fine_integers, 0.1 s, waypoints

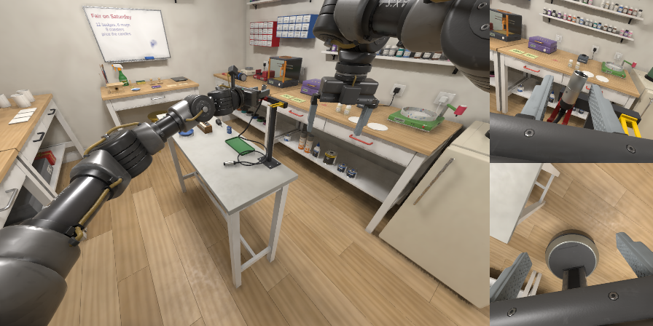R 610 -134 310, 0 0 -100, 0 -100 0, 110. L 861 89 331, 85 -52 -2, -52 -85 1, 46. Camera 136 16 518, 79 15 -59, 19 -98 0
60975,-13351,31011,-31412,-11,4,11000,86093,8912,33060,19369,-5350,18885,4613

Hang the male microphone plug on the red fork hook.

60954,-13317,31019,-31414,-10,-1,11000,82442,11293,33039,19378,-5338,18885,4613
